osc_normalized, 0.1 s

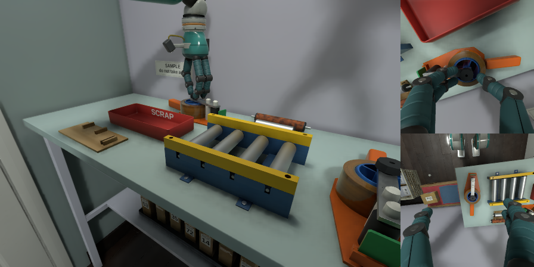R 408 -33 268, 0 0 -100, 0 100 0, 126, tips 0 -75 146, 12 74 147, -12 74 147. L 580 393 71, 0 0 -100, 37 93 0, 33, tips 0 26 145, 12 -25 147, -12 -25 147. Base. Camera 165 56 190, 72 55 -42, 61 -79 0

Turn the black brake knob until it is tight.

[0.000, 0.000, 0.000, 0.000, 0.000, 0.000, -1.00, 0.000, 0.000, 0.000, 0.000, 0.000, 0.000, 0.000, 0.000, 0.000, -0.003, 0.000, 0.002, -0.001, 0.001, 0.343, 0.47, 0.000, 0.000, 0.000, 0.000, 0.000, 0.000, 0.000, 0.000, 0.000, 0.000, 0.000, 0.000]
